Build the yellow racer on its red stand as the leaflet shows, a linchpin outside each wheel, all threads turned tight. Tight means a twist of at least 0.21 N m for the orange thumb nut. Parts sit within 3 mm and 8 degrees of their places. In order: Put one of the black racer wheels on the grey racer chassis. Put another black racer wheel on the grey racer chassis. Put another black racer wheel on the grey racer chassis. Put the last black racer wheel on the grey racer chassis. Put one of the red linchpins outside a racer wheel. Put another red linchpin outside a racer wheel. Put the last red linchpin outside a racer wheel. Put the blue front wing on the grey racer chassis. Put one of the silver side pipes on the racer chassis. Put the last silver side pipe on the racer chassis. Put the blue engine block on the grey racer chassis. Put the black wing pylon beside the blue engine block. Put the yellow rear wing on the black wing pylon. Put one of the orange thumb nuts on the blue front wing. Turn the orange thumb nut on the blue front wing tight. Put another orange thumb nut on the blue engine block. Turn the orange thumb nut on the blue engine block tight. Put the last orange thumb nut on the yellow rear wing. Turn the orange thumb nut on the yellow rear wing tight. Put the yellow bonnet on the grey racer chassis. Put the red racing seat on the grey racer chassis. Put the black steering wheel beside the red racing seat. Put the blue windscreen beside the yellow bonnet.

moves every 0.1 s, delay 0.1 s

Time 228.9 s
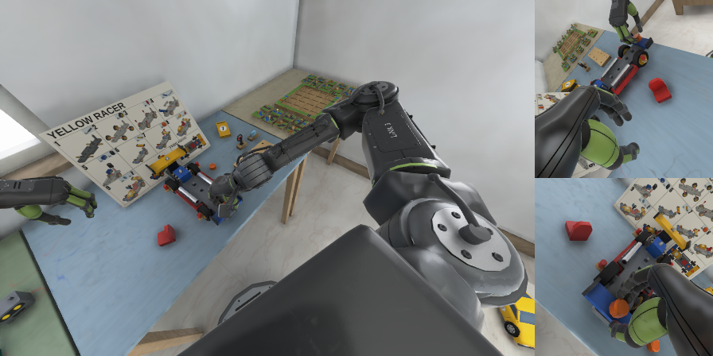C552 R469624322502600500404502528033t515523624i524571625m507571625r490541565l478540558e561551341 L385601300500600500415500447033t516477624i524430626m506429625r490459566l479461559e373556217

R501497501500468502500
R501498501500473501500m500499501l501500501
R500498501500475501500
R500498501501475501500e496508501
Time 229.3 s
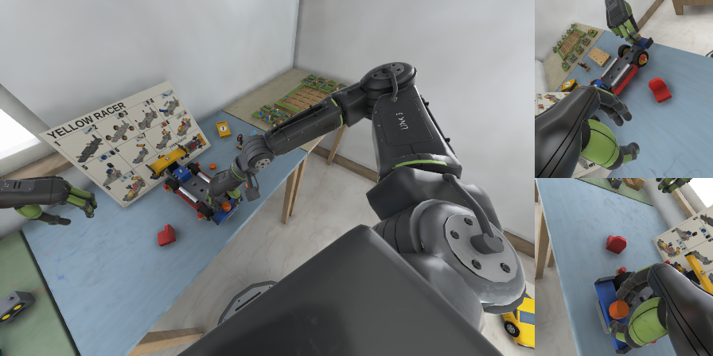C552 R469623322501600500402501481033t515523624i524571625m507571626r490540565l479540559e560544341 L385601300500600500415500447033t516477624i524430626m506429625r490459566l479461559e373556217

R501499501501471500500e501529502
R501499500500466500500m500500499l500499500e495538502
R501498500500463501500r500500501e487537501 Le500499502
R501498499500457501500e477532501
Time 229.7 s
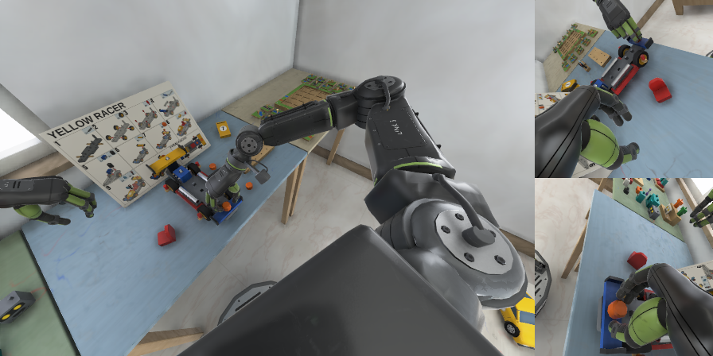C552 R469622322501600500421500438033t515523624i524571625m507570625r490540565l479539559e558556342 L385600300500600499415500447033t516477624i524430626m506429625r490459566l479461559e373556217

R501498500501448500500
R501500499501447500500
R500498499500453500500e455500500
R500498499500468500500l500500501
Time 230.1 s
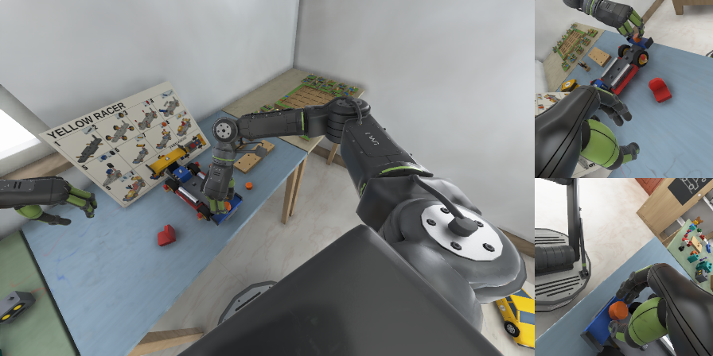C552 R469622322500600499484499401033t515523624i524571625m507570625r490540566l479539559e541563342 L385601300500600499415500447033t516477624i524430626m506429625r490459566l479461559e373556217

R501498500501486500500
hold
R502500500
hold
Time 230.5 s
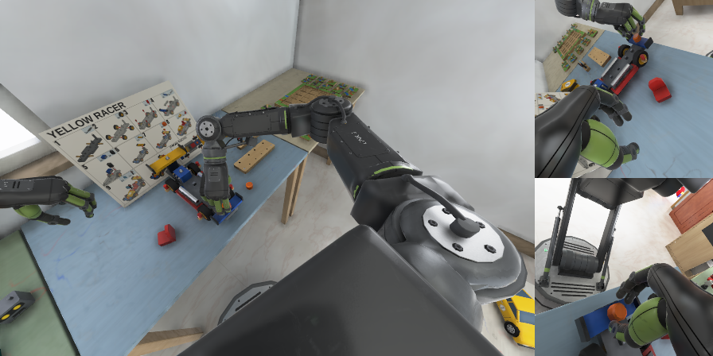C552 R469622322500600499504499400033t515523624i524571625m507570625r490540566l478539560e537562342 L385601300500600500415500447033t516477624i524430626m506429625r490459566l479461559e373556217

hold
R499502500501499500500t500501500i500499500
R498504500501498500500t500506499i500497499m500498499r500500499l500500499
R499504500t500503500i500497500m500497500r500501500
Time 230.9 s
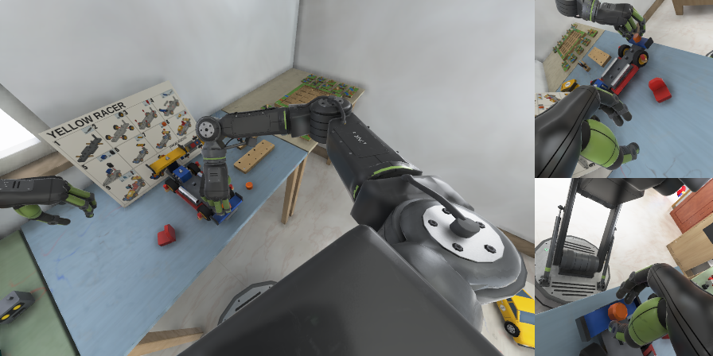C552 R468623322500600500505500400032t515523624i524570625m507570625r490540566l478539560e536562342 L385601300500600500415500447033t516477624i524430626m506429625r490459566l479461559e373556217

R500503500t500504499m500498500r500500499
R501502499t500502501i500497501m500497501r500500501l501500500
Rt499503500i500495500m500496500
Rt499500500i500498499m500498500
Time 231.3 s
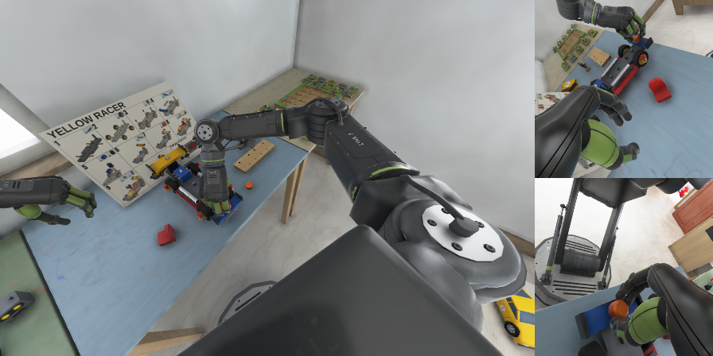C552 R468624322500600500506500400025t516528624i524567626m506567625r490540566l479539559e536563342 L385601300500600500415500447033t516477624i524430626m506429625r490459566l479461559e373556217

Rt500504499i499498499m500499499r500500499
Rt501510497i499495498m500497498r500500497l500500498
R502499501500502501500t501513496i499493498m500495498
R502499500500517501500r500500497l501500497
R502499500500535500500t501511497i499492498m499494498r500500497e531498502
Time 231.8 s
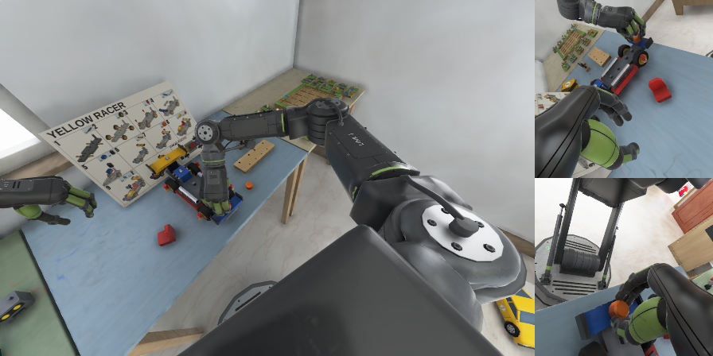C552 R468624322500600500501500400021t515530623i524566625m507566625r490540564l479539557e539563342 L385601300500600500415500447033t516477624i524430626m506429625r490459566l479461559e373556217

R502499500500548500500r500500497l501501497
R502499500499554500500t502511497r500500497
R502499499499549501500r500500497l500500498e539491497
R502499499499541501500r500500497l500500498e526475499
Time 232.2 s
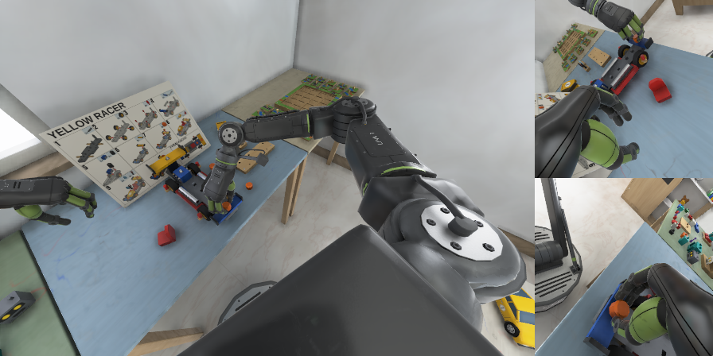C552 R468625322501600500435501424021t514530623i524566625m506566625r491540560l480540554e557561342 L385601300500600500415500447033t516477624i524430626m506429625r490459566l479461559e373556217

R502499500499538500500e514467500
R502499499500535500500
R502499499500531500500t503511497r499501499l500501499
R502499498499528500500
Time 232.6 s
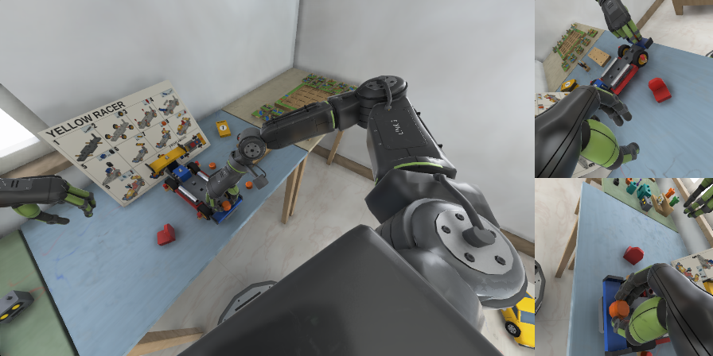C552 R469624322501600500404501470021t514530623i524566625m506566625r491540558l479540552e562549341 L385600300500600500415500447033t516477624i524430626m506429625r490459566l479461559e373556217

R502500498499528500500
R502500497500532499500r500501499l500501499
R502500497501536498500
R501500498501539499500
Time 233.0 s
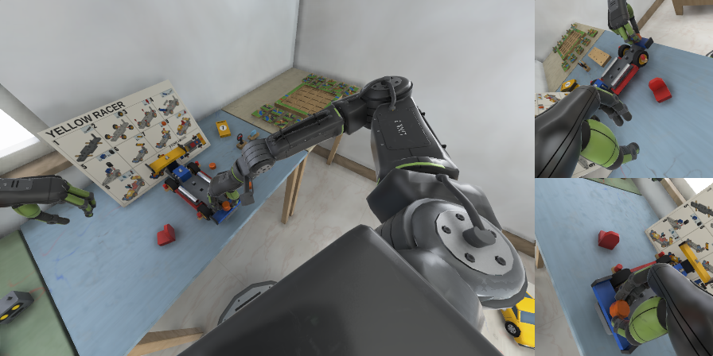C552 R468624322501600500402501517021t514531623i524566625m506567625r490541557l478541551e562555341 L385600300500600499415500447033t516477624i524430626m506429625r490459566l479461559e373556217

R501500499500546499500m500493498r500502499
R501500499500553499500
R500500500501557499500e444522500
R499499500501558498500
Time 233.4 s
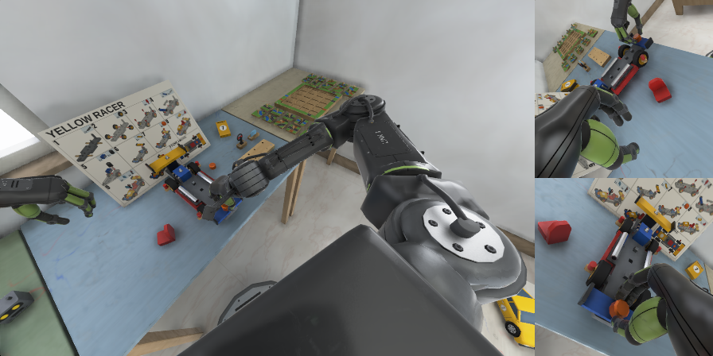C552 R468624322499600499439500579021t515530623i524566625m506566625r490543556l478541551e546565342 L385600300500600500415500447033t516477624i524430626m506429625r490459566l479461559e373556217

R499499500501553498500e441508494
R500499499501545498500t502510498i499494499m500496499e449489495
R501498500502529498500t501504499i500498500m500498500e468487497
R501498500501510499500t501500500i500501500m500501500
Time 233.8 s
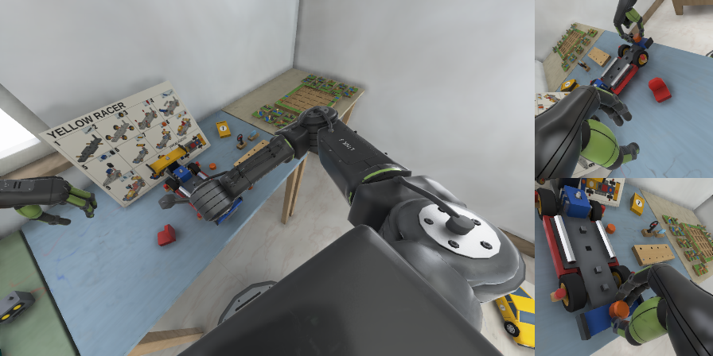C552 R468624321500600500507500600021t515529624i524565625m506565625r490543556l478541551e527565340 L385601300500600500415500447033t516477624i524430626m506429625r490459566l479461559e373556217

R502499500500488499500t501498500i500503500m500503500e505480505
R503499500500469500500t501497500i500504500m500504500e520472508
R504499500500455500500
R504500499499446500500m500501500
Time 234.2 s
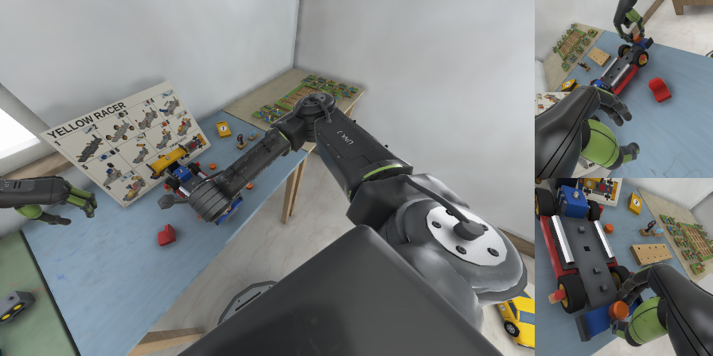C552 R468624322500600501480499598028t516526624i524569625m506569625r490543556l478541551e535557342 L385601300500600500415500447033t516477624i524430626m506429625r490459566l479461559e373556217

R503500499499442500500t499499500i500501500m500501500r500499502l501498502
R502499499499442501500t499498500i500501500r500498506l500498505e554482498 Le500500502
R502498499499448502500
R502498500499454502500r500499504e522477495
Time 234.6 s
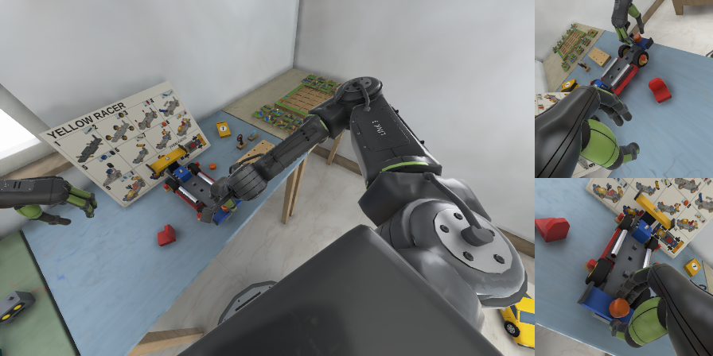C552 R468625322502600500413501549031t515524624i524570625m506570625r490541560l478539554e556549342 L385601300500600499415500447033t516477624i524430626m506429625r490459566l479461559e373556217

R501499500500459502500l501500502
R500498500500469502500m501500500r500500501
R500498500500478501500r500500501
R501498501500482501500
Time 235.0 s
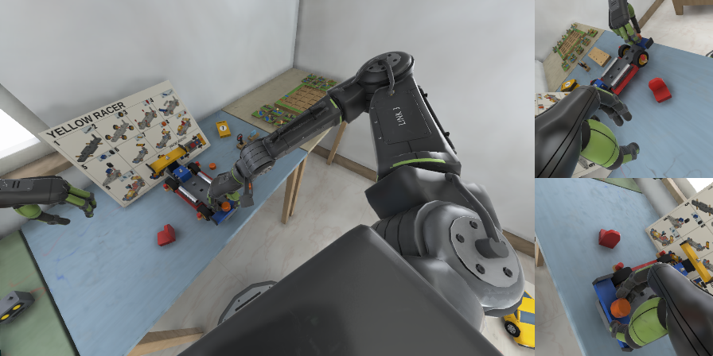C552 R469624322501600500400501496032t515523624i524571625m506571625r490541563l479539557e556537341 L385601300500600499415500447033t516477624i524430626m506429625r490459566l479461559e373556217

R501499502500483501500m500499500e487484498
R500499502501482501500e500507502
R500499500501482500500
R501500500500476500500e510540504
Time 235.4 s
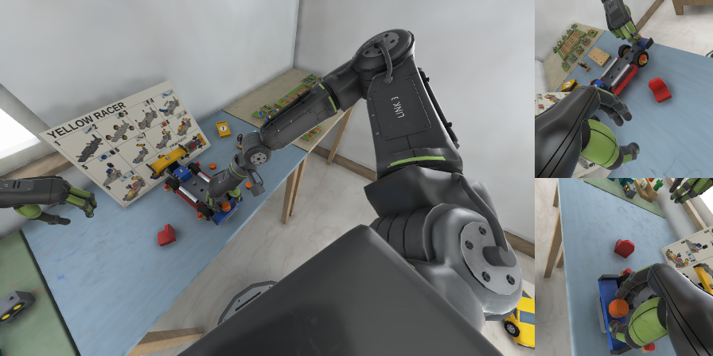C552 R468625322500600500405500468032t515523624i524570625m506570625r490541563l479539557e555538341 L385601300500600500415500447033t516477624i524430626m506429625r490459566l479461559e373556217

R501500500500468500500r500500501l500500501e507551504
R501499499500463501500m500501500r500500502l500500502e497549502 Le500499501
R500498500501457501500e479534502
R500500500501449500500
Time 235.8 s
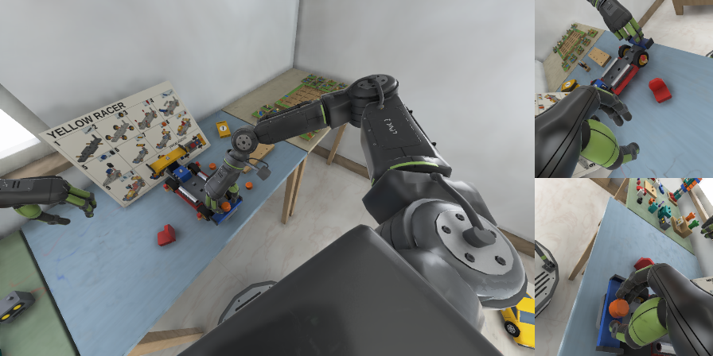C552 R468625322500600500432500427032t515523624i524571625m506571625r490541565l479539558e553557342 L385601300500600500415500447033t516477624i524430626m506429625r490459566l479461559e373556217

R499499500501447500500t500501500i500499500m500499500r500500501l500500501
R500499499501451500500t501506499i499497499m500496499r500500499l500500499e454502499
R501499499501465500500t501510498i499495499m500495498r500500497l500500497
R501498500501484500500t500502500i500496500m500496500r500500501l500500501 L502498499
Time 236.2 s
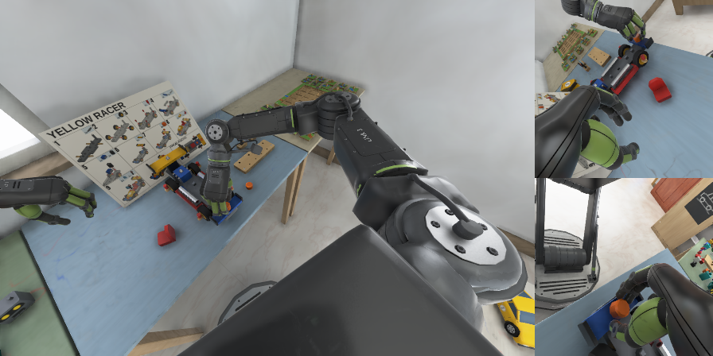C552 R468624322499600499499499400027t515527623i523569625m506569625r490541565l479539558e536559342 L385600300500600499415500447033t516477624i524430626m506429625r490459566l479461559e373556217

Rt499497501i500502501m500502501
Rt499500500i500500499m500500501r500500502l500500501
Rt500507499i499497499m500497499r500500497l500500498
Rt501512497i499494499m500494498l501500497
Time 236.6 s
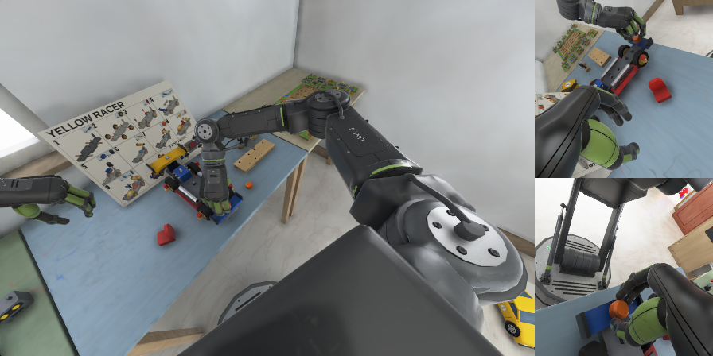C552 R468623322500600500507500400026t515528624i523568625m506569625r490540566l478539559e535558342 L385600300500600500415500447033t516477624i524430626m506429625r490459566l479461559e373556217

Rt501508498i500496499m500496498
Rt501508498i500494499m500494498r500500497l501501498
R501500499500510500500l501500498
R502500499500527500500t500509498r500500497l500500498
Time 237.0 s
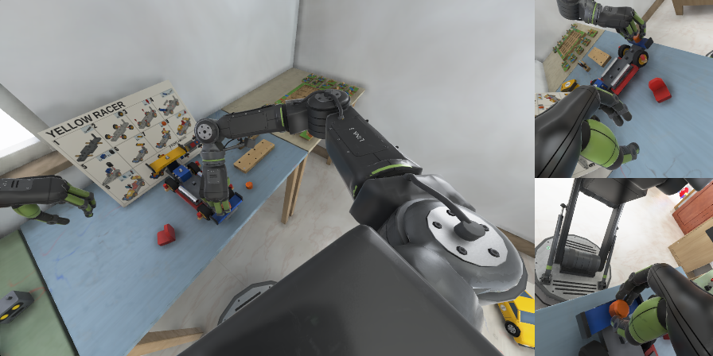C552 R468624322500600500505500400022t516530623i524567625m506567625r491540561l479540556e537559342 L385600300500600500415500447033t516477624i524430626m506429625r490459566l479461559e373556217

R502500500500542500500r499500497l500500498e539499501
R502500500500552500500t501511497i499494498m500494498l500500498
R502500500499553501500r500501497l500501498e543489498
R502500500499546501500i499494499l500501498e530481498
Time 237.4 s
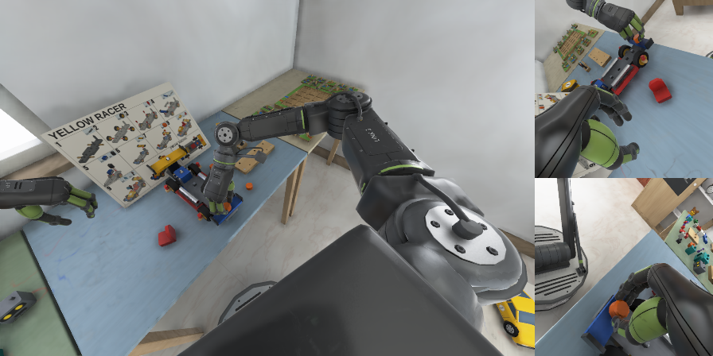C552 R468626322501600501442501419021t515531623i524566625m507567625r490540558l479540553e554558342 L385602300500600500415500447033t516477624i524430626m506429625r490459566l479461559e373557217

R501500500499540500500m499493498
R501500500500535500500r499501499l500501499e501457498
R502500499500529500500
R502500499499524500500e498478498
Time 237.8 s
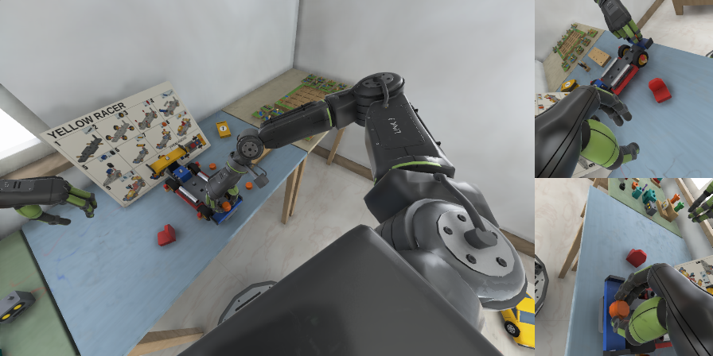C552 R468624322501600501407501464021t515531623i524566625m506567625r490542556l478541551e557541341 L385601300500600499415500447033t516477624i524430626m506429625r490459566l479461559e373556217

R502500498499522500500t502511497m500494498r500502499
R502500498499522499500
R502501498500525499500
R502501498500532499500
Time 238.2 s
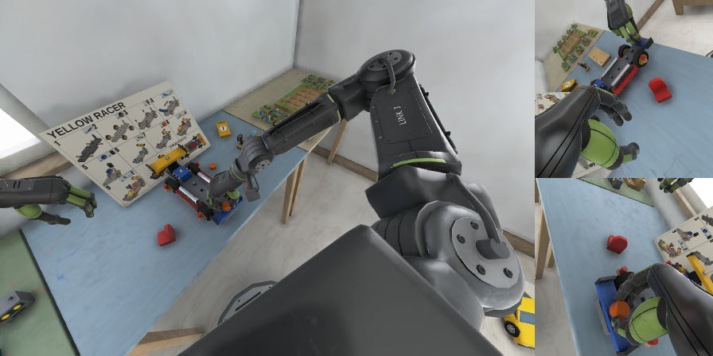C552 R468625322500600500400500498021t514531623i524566625m506567625r490543556l478542551e560544341 L385601300500600499415500447033t516477624i524430626m506429625r490459566l479461559e373556217

R502501498500537499500
R502501499501542499500e482523503 Le500500502
R501501499501550498500
R500501500500556498500
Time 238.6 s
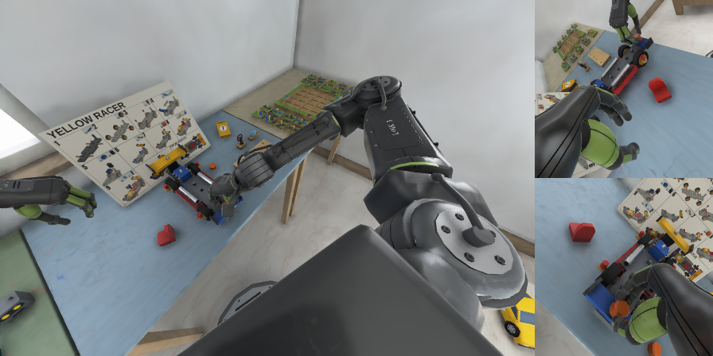C552 R468624322500600500417500555021t515531623i524566625m506567625r490543556l478542551e553555343 L385601300500600499415500447033t516477624i524430626m506429625r490459566l479461559e373556217

R500500500500558499500e443521499
R500500500501556498500
R500500500501550498500e446505492
R501499500501538498500e458490493
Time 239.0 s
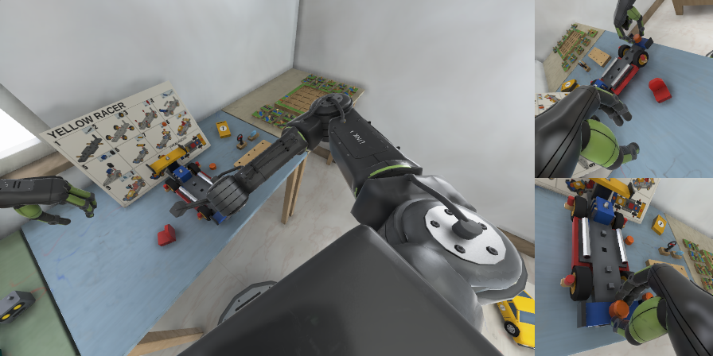C552 R468624321499600500486500599021t515530624i524565625m506566625r490543556l478542551e530562341 L385601300500600500415500447033t516477624i524430626m506429625r490459566l479461559e373556217

R502499500501520498500
hold
hold
Rt502510497m500496499
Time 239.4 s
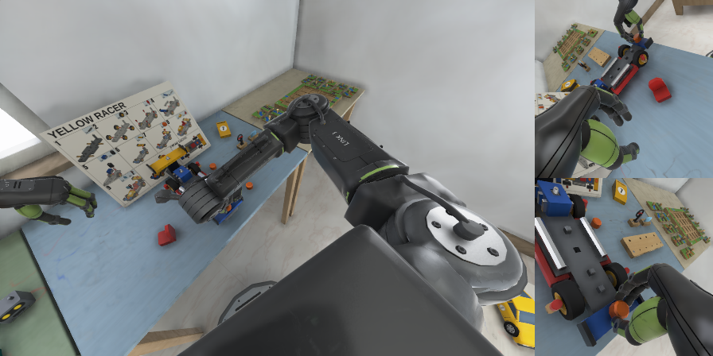C552 R468624321500600501512499599021t515530624i524565625m506566625r490543556l478542551e525560340 L385601300500600500415500447033t516477624i524430626m506429625r490459566l479461559e373556217

Rt501504499i499498500m500499500
R501499500500499500500t500499500i500501500m500501500e499496500
R502499500500486500500t499498500i500503500m500503500e505478503
R502499500500469500500t500497500i500504500m500504500e518472506
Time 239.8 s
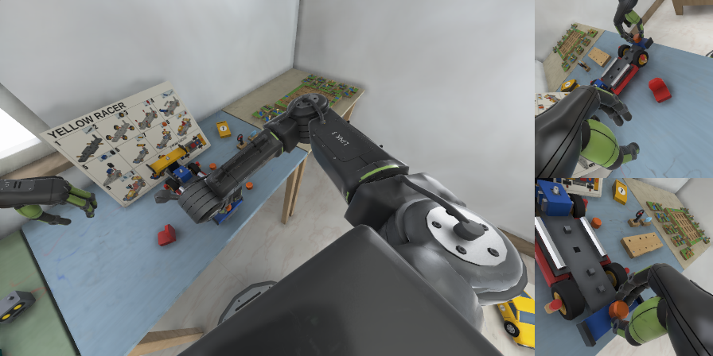C552 R468624321501600501508499600024t515528624i524566625m506567625r490543556l478542551e525556341 L385601300500600500415500447033t516477624i524430626m506429625r490459566l479461559e373556217

R503499500499455500500
R503500499498446501500m500501500
R503499499499443501500t500498500i500501500r500498504l500500502
R503499499500442501500l500499503e553482499
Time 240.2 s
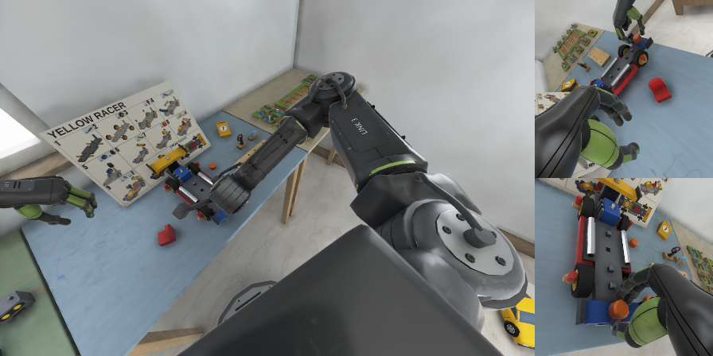C552 R468625322501600500441501581030t515526624i524570625m506570625r490543556l478542551e545548343 L385601300500600500415500447033t516477624i524430626m506429625r490459566l479461559e373556217

R502499498499445502500t500498501i500501500r500498507l501497504
R501498499499449502500l501498505e522471495
R501498500499459502500t500499500r500499504
R500497501499475502500
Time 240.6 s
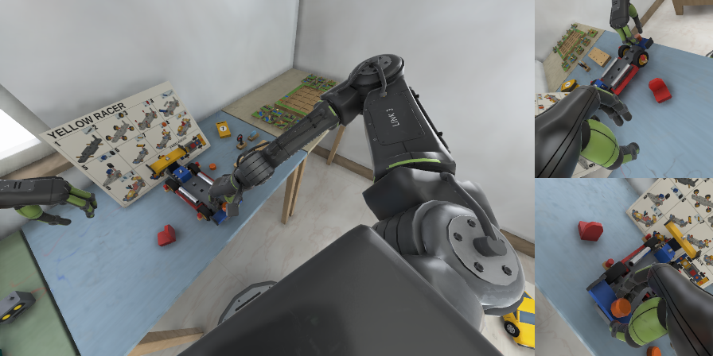C552 R468625322501600501401501514033t515523625i524571625m506571625r490541563l479539557e555537341 L385601300500600499415500447033t516477624i524430626m506429625r490459566l479461559e373556217

R500498500499487502500
R501498500500492501500
R501499499500492500500
R501499500500492500500
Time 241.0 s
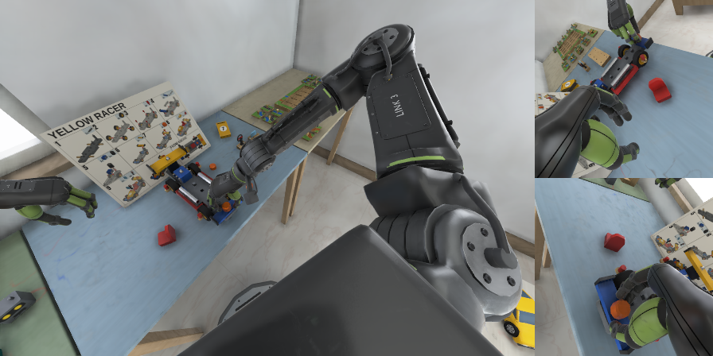C552 R468625322500600500400500492033t515523624i524571625m506570625r490540564l479539558e550529339 L385601300500600499415500447033t516477624i524430626m506429625r490459566l479461559e373556217

R501499501500492500500e482481494
R500499501500492500500m501500500e488489496
R499499501501493501500
R500500500501492501500r500500501l500500501
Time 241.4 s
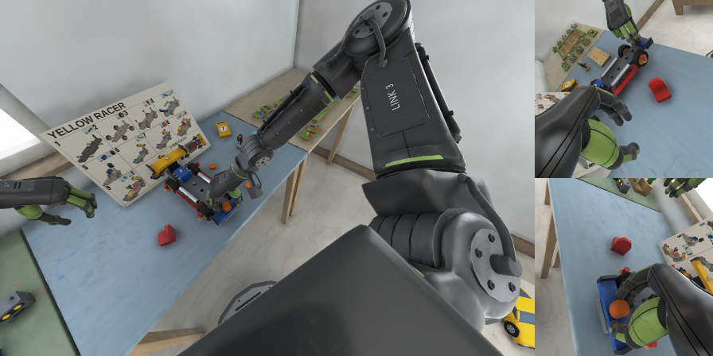C552 R468625322500600500402500479033t515523624i524571625m507570625r490540564l479539558e546524338 L385601300500600500415500447033t516477624i524430626m506429625r490459566l479461559e373556217

R501500499500491500500m499500500
R502499499500491500500r500500501l500500501
R501499500501491500500r500500501
R501499499501491500500
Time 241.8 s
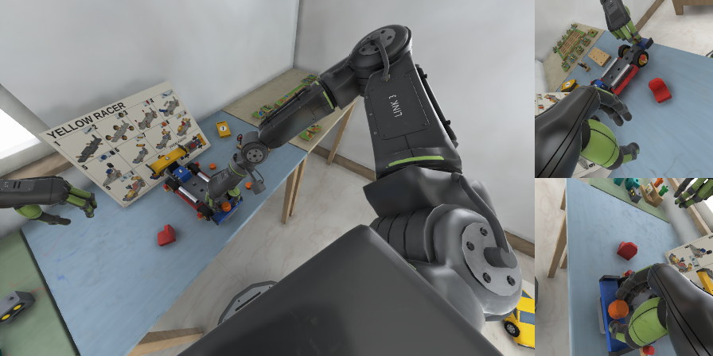C552 R468625322500600500406500466033t515523624i524571625m506570625r490540565l478539559e553535341 L385601300500600500415500447033t516477624i524430626m506429625r490459566l479461559e373556217

R500499499500482500500e510536504
R500499500500469501500e508553505
R501500501500463501500e496547503 Le500500502
R501500501501456501500
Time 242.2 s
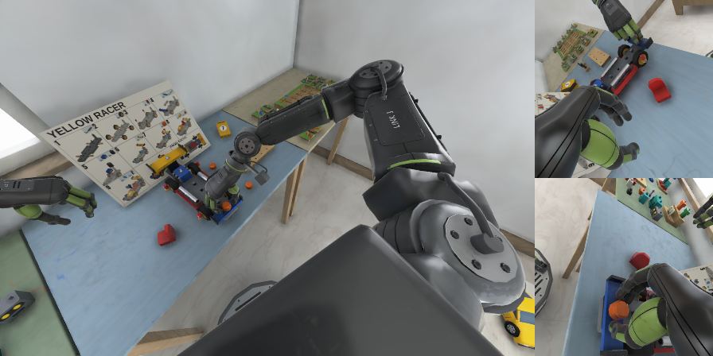C552 R468625322500600500423500436033t515523624i524571625m506570625r490540566l478539559e555553342 L385602300500600500415500447033t516477624i524430626m506429625r490459566l479461559e373556217

R500500499502447500500t500501500i500497500m500498500
R498497499501447500500t500502500i500498500m500499500e454507500
R499498499501453500500t501507499i499496499m500497499r500500498l501500499
R500498500501469500500t501512498i499495499m500495499r500500497l501500497
